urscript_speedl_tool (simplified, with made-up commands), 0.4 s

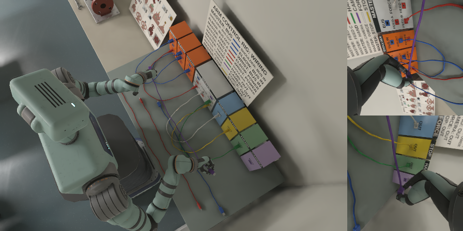R 182 1102 99, 57 64 -52, 67 0 74, 6, tips 14 25 104, 14 50 105, 5 38 53. L -121 1102 633, -15 64 75, -98 1 -20, 5, tips 13 -28 104, 14 -53 105, 5 -38 53. Base. Camera 2058, 1 95 32, 100 -1 0

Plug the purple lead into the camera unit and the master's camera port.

right: speedl(in_tool([-0.013, 0.003, 0.008, -0.04, 0.04, -0.10]), a=5)
right: rq_move(255)
right: set_thumb([0.000, 0.000, 0.000])
right: set_index([0.000, 0.000, 0.000])
right: set_middle([0.000, 0.000, 0.000])
left: speedl(in_tool([0.015, -0.017, -0.023, 0.08, 0.00, 0.08]), a=5)
left: rq_move(255)
left: set_thumb([0.003, 0.000, 0.001])
left: set_index([0.000, 0.000, 0.000])
left: set_middle([0.000, 0.000, 0.000])
set_base([0.000, 0.000, 0.000])
